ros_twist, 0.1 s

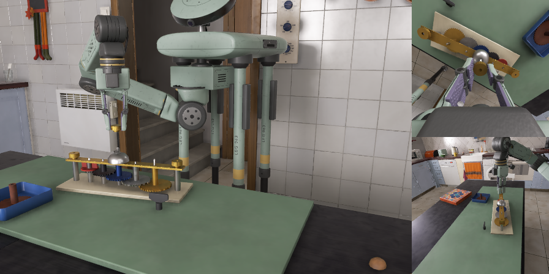R 635 62 206, 1 0 -100, 72 -69 0, 28. Base. Camera 1258 811 395, -79 -57 -24, -58 81 0

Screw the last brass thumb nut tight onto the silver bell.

twist: {linear: {x: -0.015, y: -0.012, z: 0.000}, angular: {x: 0.00, y: 0.00, z: 0.00}}
gripper: {position: 0.001}
cmd_vel: {linear: {x: 0.000, y: 0.000}, angular: {z: 0.00}}
